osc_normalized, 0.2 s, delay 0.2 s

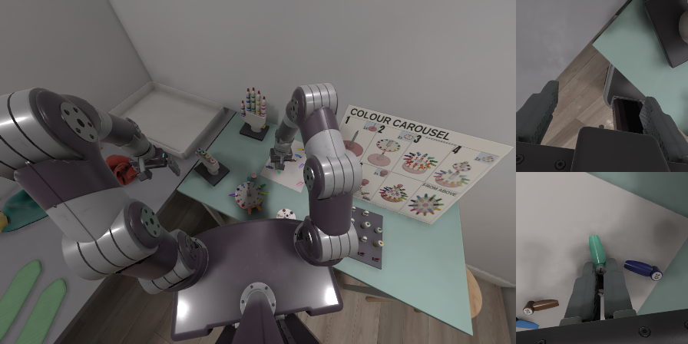R 449 -175 17, 0 0 -100, 4 100 0, 11. L 378 300 183, 1 0 -100, 0 -100 0, 94. Base. Camera 9 -9 748, 50 -7 -86, -14 -99 0

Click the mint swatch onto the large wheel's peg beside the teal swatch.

[-0.053, 0.072, 0.054, 0.000, -0.003, 0.352, 1.00, 0.000, 0.000, 0.000, 0.000, 0.000, 0.000, -1.00, 0.000, 0.000, 0.000]
